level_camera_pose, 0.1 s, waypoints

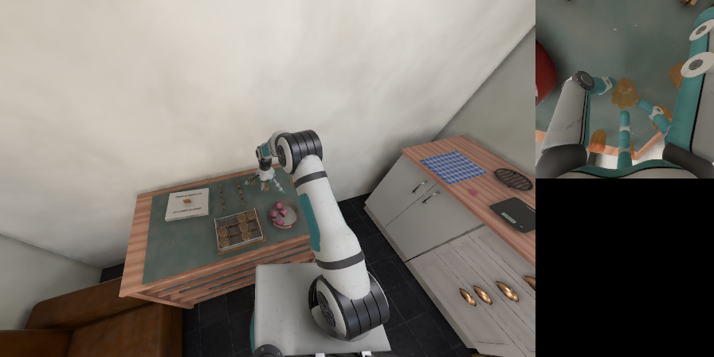R -12 831 640, 1 100 0, 24 0 97, 52, tips 0 -34 147, 112 -36 130, 20 27 147, -21 28 147, -110 -35 132. Base. Camera 899, 0 77 64, 100 0 0
R497708410501600500524500597052t500500500i500500500m500500500r500500500l500500500 B500500500

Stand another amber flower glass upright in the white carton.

R497709410500600500523500597039t500508500m495493500r505493500l496498496
